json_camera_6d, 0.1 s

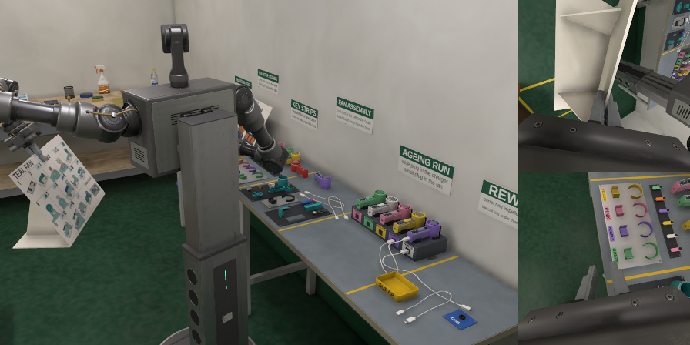R -160 -80 2337, -9 57 82, 86 -36 35, 25. L -772 -46 1664, 51 79 34, 86 -48 -17, 3. Base. Camera 1782, -1 -92 -38
{"right": {"position": [-0.160, -0.080, 2.337], "rotation": [-0.495, -0.736, 0.462, 0.864, -0.362, 0.350], "gripper": 0.025}, "left": {"position": [-0.772, -0.046, 1.664], "rotation": [-0.030, -0.381, 0.924, 0.861, -0.479, -0.170], "gripper": 0.003}, "base": [0.000, 0.000, 0.000]}

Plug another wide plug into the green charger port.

{"right": {"position": [-0.159, -0.080, 2.336], "rotation": [-0.494, -0.737, 0.460, 0.864, -0.361, 0.350], "gripper": 0.025}, "left": {"position": [-0.771, -0.047, 1.663], "rotation": [-0.030, -0.383, 0.923, 0.860, -0.481, -0.171], "gripper": 0.000}, "base": [0.000, 0.000, -0.094]}
